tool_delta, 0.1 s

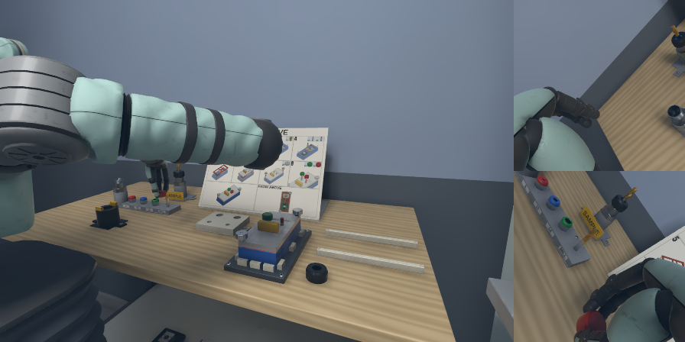R -268 201 710, 0 100 0, 6 0 100, 16, tips 13 25 104, 20 51 105, 5 55 105. L -635 -7 903, 0 100 0, -41 0 -91, 81, tips 13 10 103, 18 -89 104, 3 -90 105. Base. Camera 321, -1 21 98, 100 3 0

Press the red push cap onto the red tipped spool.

R450487500500500497485t503525490i498488496m500486494 L499500500500500500500 B500500500
